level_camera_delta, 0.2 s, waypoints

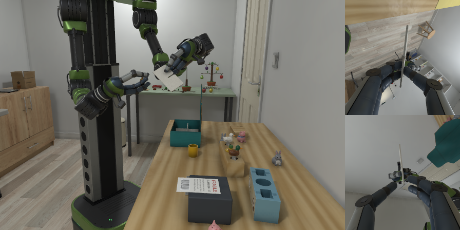R -101 92 914, 91 -25 34, -8 69 72, 22, tips 0 -20 145, 12 19 147, -12 19 147. L -18 63 949, -65 64 -42, -7 -60 -80, 0, tips 0 8 144, 12 -6 146, -12 -6 146. Base. Camera 423, 0 24 97, 100 -1 0

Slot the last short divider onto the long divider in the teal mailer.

R521494509499499501501t500501500i500501500m500500500 L500500500t500484491i500513494m500513494 B500500500
